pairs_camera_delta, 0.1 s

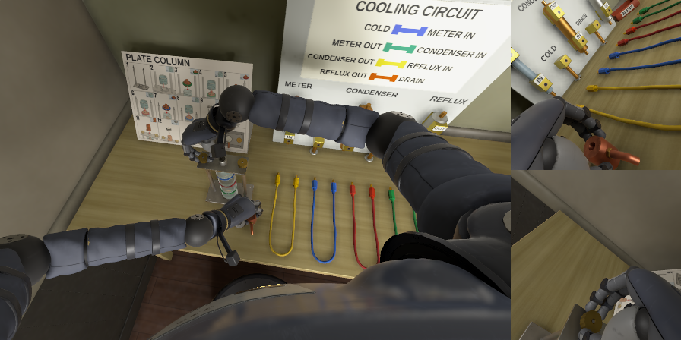R -142 -35 639, 0 50 86, -99 -13 8, 18, tips 17 30 124, 24 63 125, 5 63 124, -10 40 62, -21 39 56. L -14 149 734, 18 35 92, -73 68 -11, 25, tips 15 -27 124, 24 -67 125, 6 -67 125, -10 -43 56, -22 -42 51. Base. Head -15 60. Camera 753, 0 -51 -86

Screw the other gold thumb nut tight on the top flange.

R: position x=-1 y=-1 z=+0 rotation rx=+0.0 ry=+0.3 rz=+0.5 grip=-15 thumb thumb_x=+1 thumb_y=+30 thumb_z=-13 index index_x=-2 index_y=-15 index_z=-5 middle middle_x=+0 middle_y=-13 middle_z=-6 ring ring_x=+0 ring_y=+0 ring_z=-3 little little_x=+0 little_y=+1 little_z=-2 | L: position x=+0 y=+0 z=+0 grip=-15 thumb thumb_x=+1 thumb_y=-18 thumb_z=-5 index index_x=-1 index_y=+8 index_z=-2 middle middle_x=+0 middle_y=+8 middle_z=-3 ring ring_x=+0 ring_y=+0 ring_z=+0 little little_x=+1 little_y=+0 little_z=+0 | base forward=+0 left=+0 turn_left=+0.0 | head pan=-0.1 tilt=-0.1
